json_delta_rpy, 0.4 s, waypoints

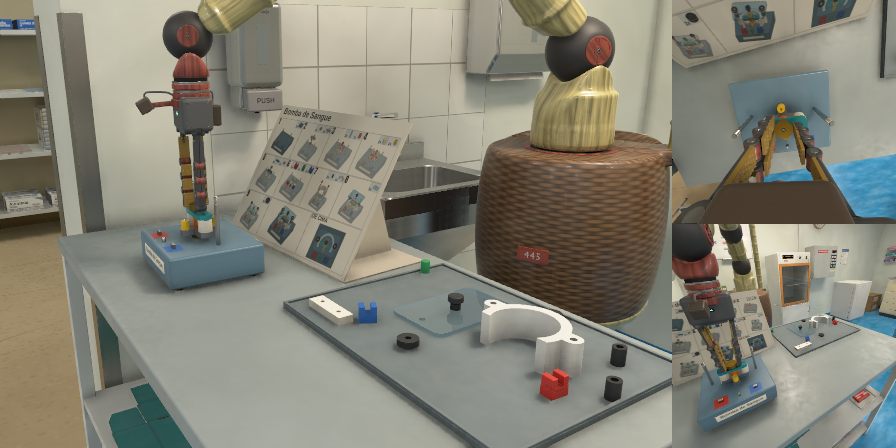R 614 -475 134, 1 0 -100, 47 88 1, 29. Camera 1337 393 401, -76 -58 -28, -61 79 0

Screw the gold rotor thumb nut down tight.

{"arm": {"position": {"x": 0.1, "y": 0.1, "z": 0.0}, "rotation": {"roll": 0.3, "pitch": 0.0, "yaw": 6.9}, "grip": 0.28}}
